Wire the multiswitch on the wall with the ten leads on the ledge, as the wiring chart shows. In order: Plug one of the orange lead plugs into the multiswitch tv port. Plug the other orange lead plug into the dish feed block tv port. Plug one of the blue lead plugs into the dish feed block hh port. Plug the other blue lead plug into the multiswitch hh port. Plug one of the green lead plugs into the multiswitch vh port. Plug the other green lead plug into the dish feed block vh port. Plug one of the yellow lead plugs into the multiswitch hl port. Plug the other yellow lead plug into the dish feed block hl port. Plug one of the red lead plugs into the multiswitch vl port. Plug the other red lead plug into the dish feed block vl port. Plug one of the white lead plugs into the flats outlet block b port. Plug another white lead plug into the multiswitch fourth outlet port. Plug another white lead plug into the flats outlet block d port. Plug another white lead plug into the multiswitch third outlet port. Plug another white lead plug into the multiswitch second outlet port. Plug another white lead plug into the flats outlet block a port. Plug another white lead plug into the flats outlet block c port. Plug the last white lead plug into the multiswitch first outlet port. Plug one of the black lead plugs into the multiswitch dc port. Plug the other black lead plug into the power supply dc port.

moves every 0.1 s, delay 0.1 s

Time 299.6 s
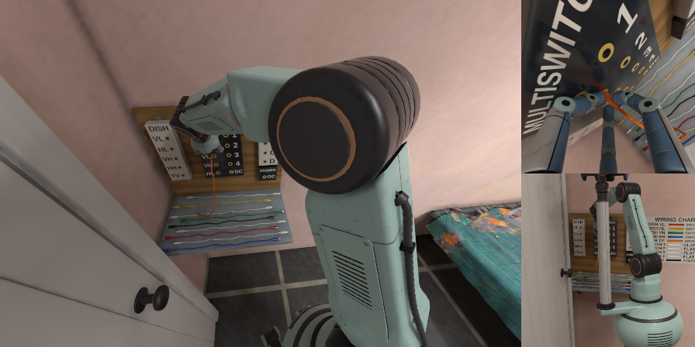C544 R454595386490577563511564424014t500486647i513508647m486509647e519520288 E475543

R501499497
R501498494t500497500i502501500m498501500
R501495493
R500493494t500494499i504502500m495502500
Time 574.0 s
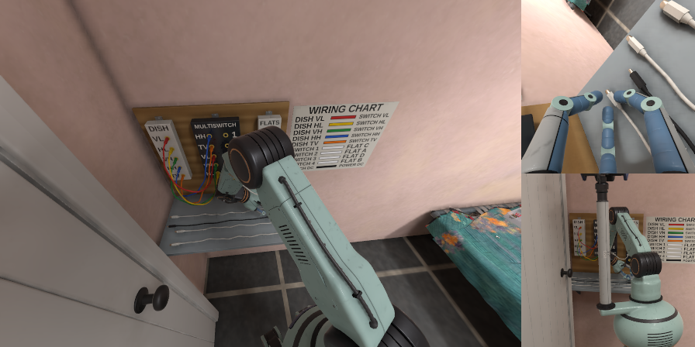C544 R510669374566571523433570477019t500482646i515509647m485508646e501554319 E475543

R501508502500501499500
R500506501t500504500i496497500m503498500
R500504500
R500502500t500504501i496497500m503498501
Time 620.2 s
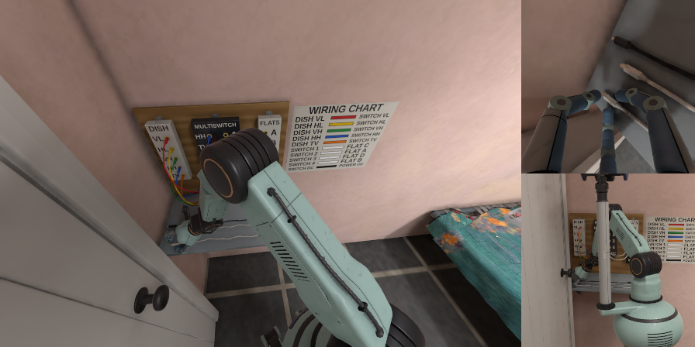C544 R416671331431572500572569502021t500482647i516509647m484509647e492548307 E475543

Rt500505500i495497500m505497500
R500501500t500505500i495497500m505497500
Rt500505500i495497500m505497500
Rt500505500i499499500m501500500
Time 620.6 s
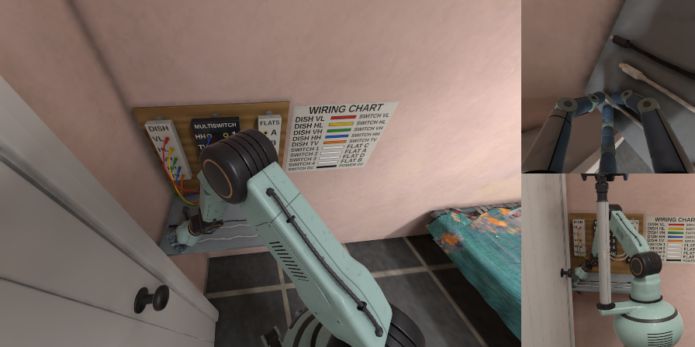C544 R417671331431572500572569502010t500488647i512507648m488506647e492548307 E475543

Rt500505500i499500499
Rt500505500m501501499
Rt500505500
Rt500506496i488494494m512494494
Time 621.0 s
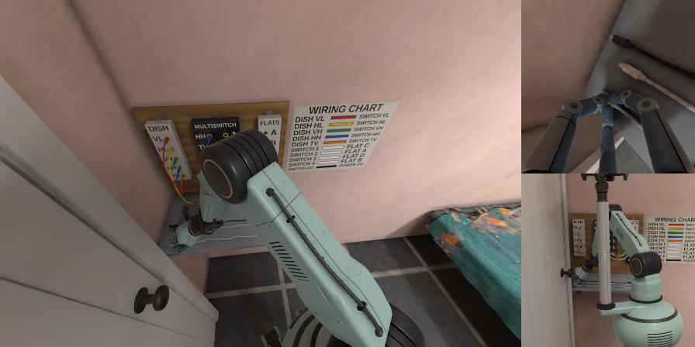C544 R417671331431572500572569502007t500494647i512507647m488506647e492548307 E475543

Rt500515489i476486484m524487484
Rt500523481i466481470m534481470
Rt500524481i465481468m535481468
hold
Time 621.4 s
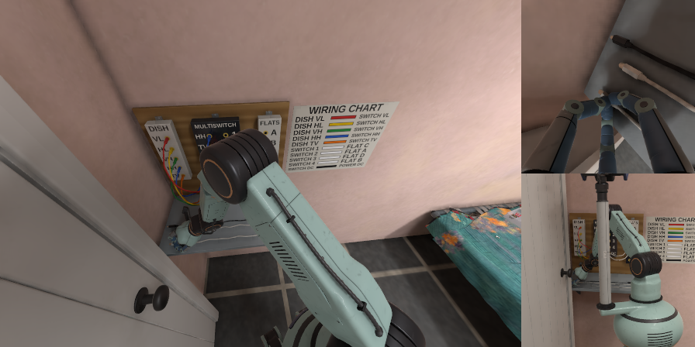C544 R417671331431572500572569502000t500498643i509503645m491503646e492548307 E475543

hold
R501497498499500500500
R505494496498501500500
R514491488497504501500
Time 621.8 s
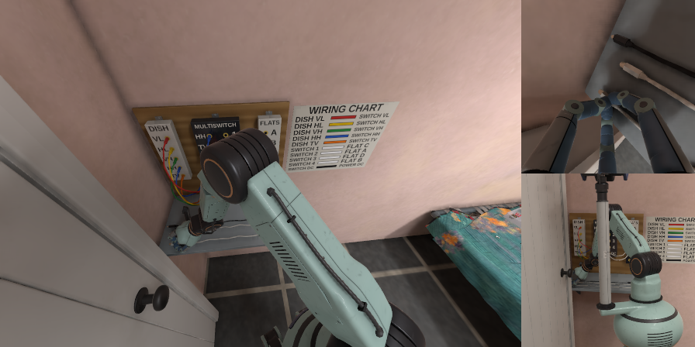C544 R417670330431572499572569501000t500498643i509503646m491503646e493547306 E475543

R523490480495508502500
R530489474493512502500
R530488474492514503500
R519483484493516503500
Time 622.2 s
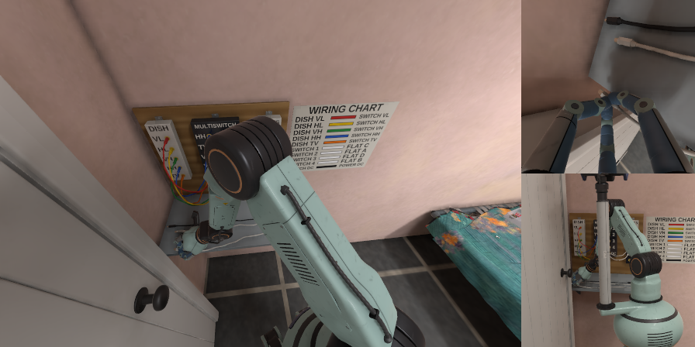C544 R429665320428570504568571482000t500498643i509503646m491503646e498539301 E475543

R504478496493516503500
R495471505493517504500
R494466510493517504500
R505462509491515504500
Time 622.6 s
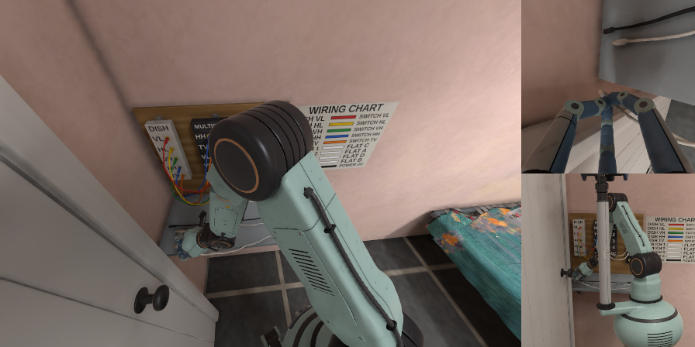C544 R429653321427567516556571458000t500498643i509503646m491503646e503530294 E475543

R519461506490513503500
R530462508490512503500
R537463511491511503500
R538466514492510503500
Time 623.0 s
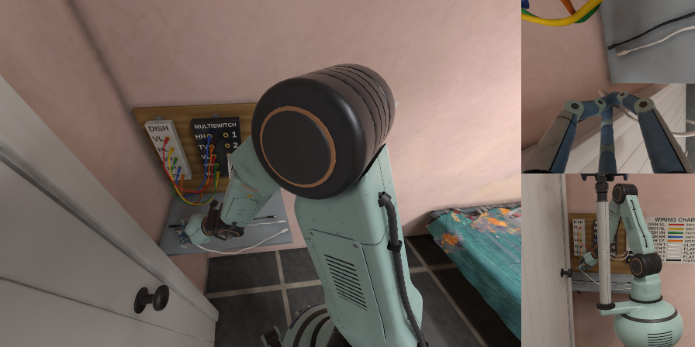C544 R441636325427565520543567439000t500498643i509503646m491503646e520518286 E475543

R539466516493510503500
R540467513494511503500
R540467510494512503500
R540466511494513504500
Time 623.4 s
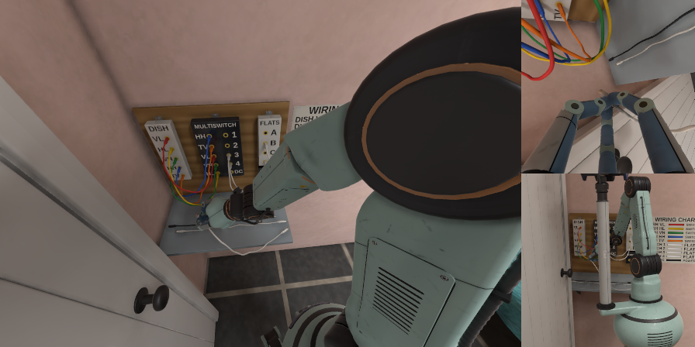C544 R458621331427564526528562426000t500498643i509503646m491503646e536511273 E475543

R537467515495513504500
R533467522495515505500
R528468528495516506500
R522469536495517506500
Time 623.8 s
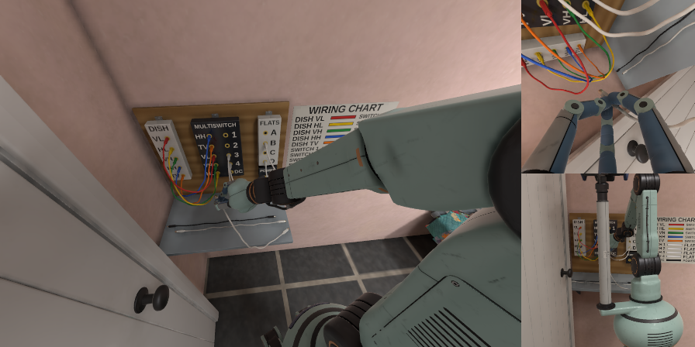C544 R473606340429560537505557418000t500498643i509503646m491503646e545508260 E475543

R515473541495516506500
R507477547495516506500
R500482550495515505500
R494490551495514505500
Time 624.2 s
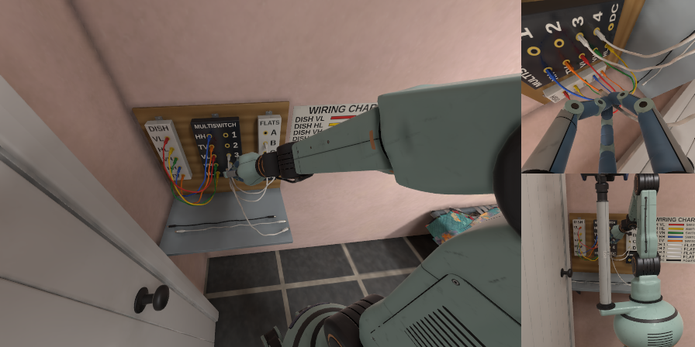C544 R477596360434557548481549415000t500498643i509503646m491503646e543509263 E475543

R491496552495513505500
R490501546496510504500
R490503538497508503500
R493503525499505502500
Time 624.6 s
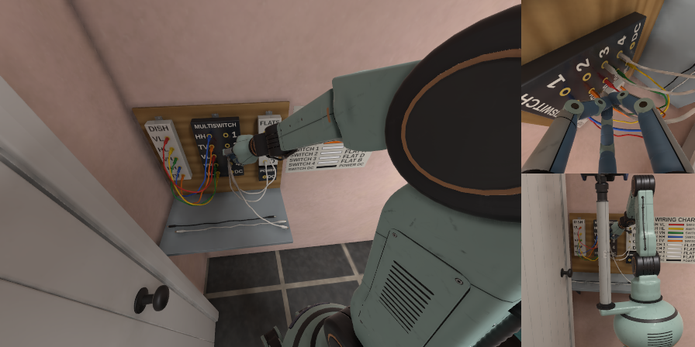C544 R474595380438557554465541416000t500498643i509503646m491503646e538512277 E475543

R497502513500502501500
R499500506
hold
hold
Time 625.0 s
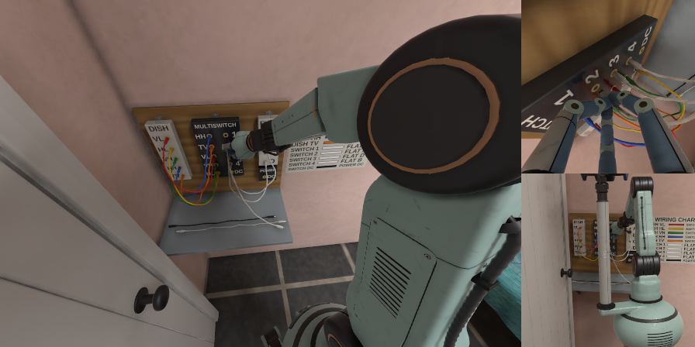C544 R473596384439557555463541416000t500498643i509503646m491503646e537513281 E475543

hold
hold
R499500502500501500500
R498500505500502501500
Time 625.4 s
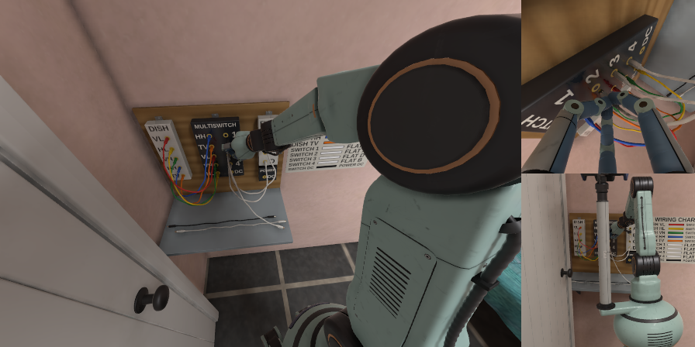C544 R472596384439557555462541417000t500498643i509503646m491503646e536513281 E475543

R498500506
R498500506499501500500
R499500505
R500500504500500500500
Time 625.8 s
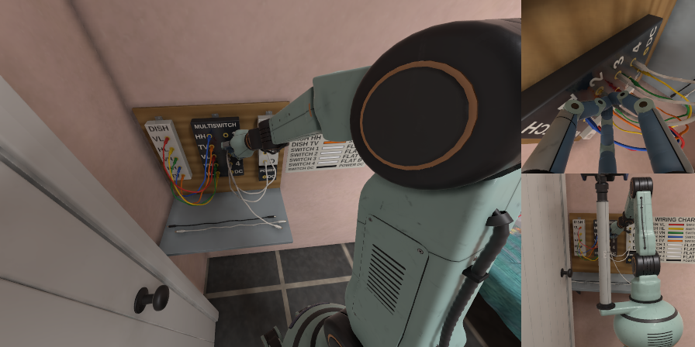C544 R472596387440557556461540417000t500498643i509503646m491503646e536514282 E475543

hold
hold
hold
R499500506501501500500
R498500509502502500500
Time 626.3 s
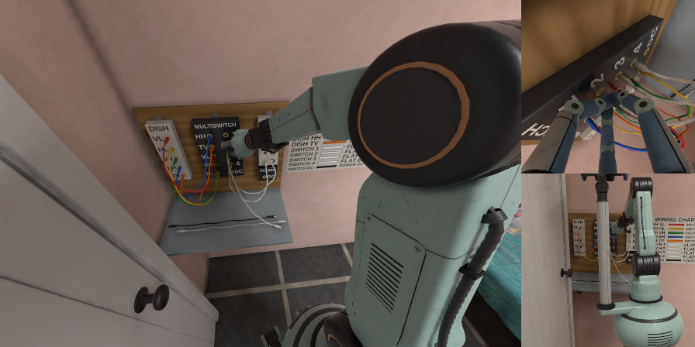C544 R472596387439557556461540417000t500498643i509503646m491503646e536514283 E475543

R498499510503503501500t500521484
R498499511502503501500
R499500510
R500501508501501500500
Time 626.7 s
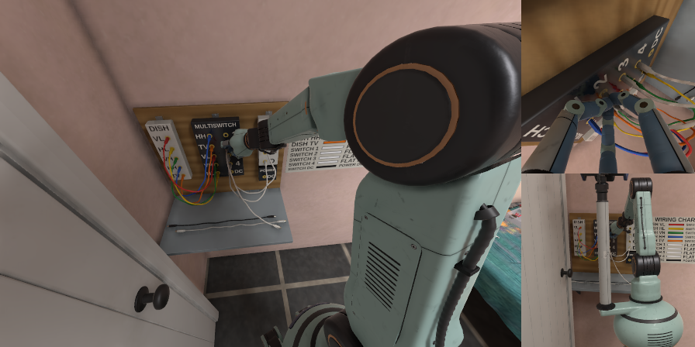C544 R471596390441555559458542419000t500500642i509504646m491505646e535514285 E475543

hold
hold
hold
hold
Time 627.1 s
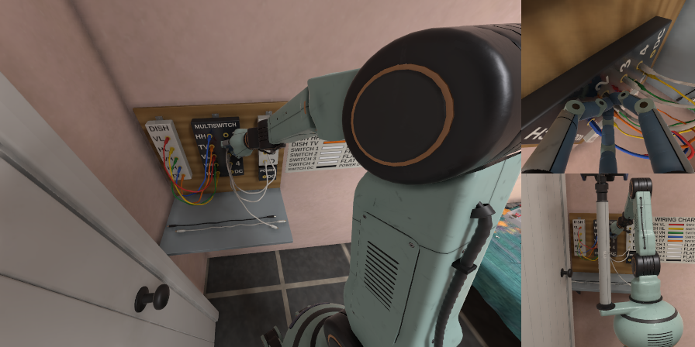C544 R471596390441555559458542419000t500500642i509504646m491505646e535514285 E475543

R500500501
R501500497
R501500496
hold
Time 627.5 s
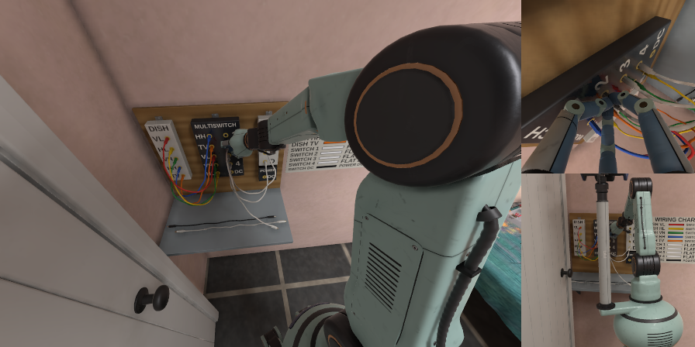C544 R472596388441554560458542420000t500499643i509503646m491504646e535514282 E475543

hold
hold
R500500499
hold
hold
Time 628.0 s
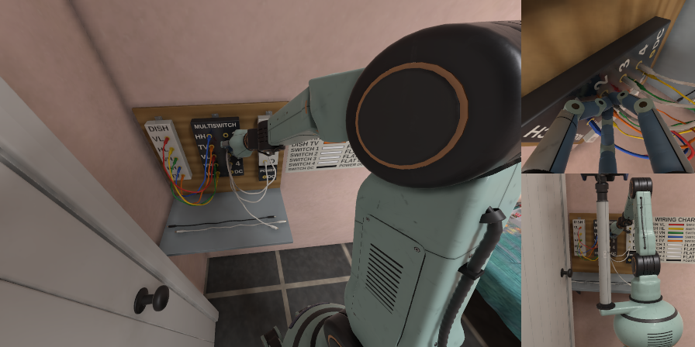C544 R471596389441554560458543420000t500499643i509503646m491504646e535514283 E475543

hold
R500500500
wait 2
Rt500520483i466483468m533482468
Rt500519484i467484469m532483469
Rt500511490i475488480m524488480
Rt500496500i492498495m508498495
Rt500487503i504505501m496505501
Rt500487504i505507502m495506502
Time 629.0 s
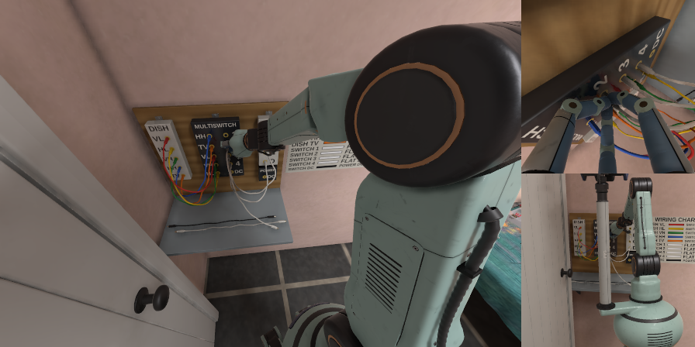C544 R471596389441554560458542420002t500494643i510503645m491503645e535514283 E475543

Rt500490503
Rt500496502
Rt500499501i500501500m499501500
Rt500500501m500499500
Rt500500501i499499500m501499500
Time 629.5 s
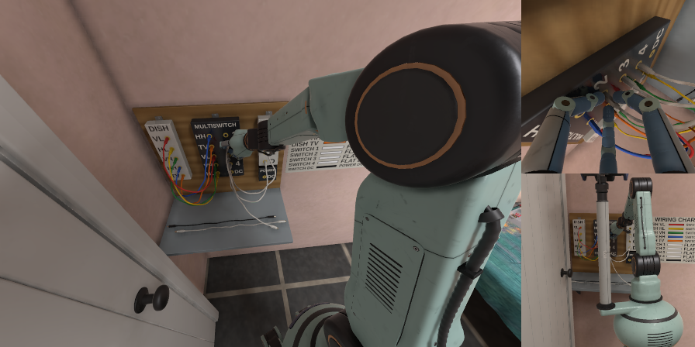C544 R471596389441554560458543420014t500486646i514508647m487508647e535514283 E475543

hold
R500500499t500498502i500500499m499500500
R501500497i500500499m500500499
R502499494t500496501i502501499m498501499
R504497494i502501500m498501500
R506495494t500494499i505503500m495503500
